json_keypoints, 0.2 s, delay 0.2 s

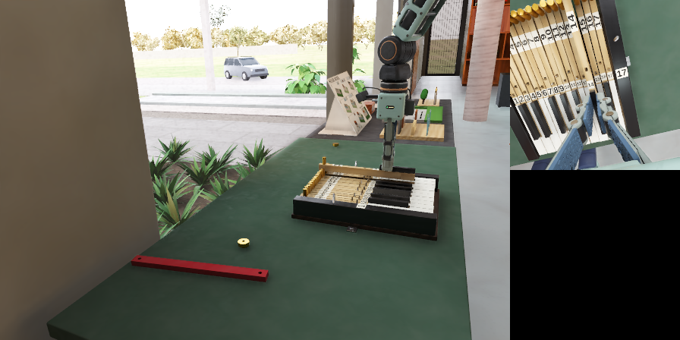R 427 -263 88, 1 0 -100, 0 -100 0, 9. Base. Camera 319 727 405, 42 -85 -32, -90 -43 -5
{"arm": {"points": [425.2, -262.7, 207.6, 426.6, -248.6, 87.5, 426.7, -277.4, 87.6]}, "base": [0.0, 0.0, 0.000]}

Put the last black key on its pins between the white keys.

{"arm": {"points": [424.6, -262.9, 198.3, 427.0, -252.9, 78.3, 427.1, -272.9, 78.3]}, "base": [0.1, -0.1, 0.000]}
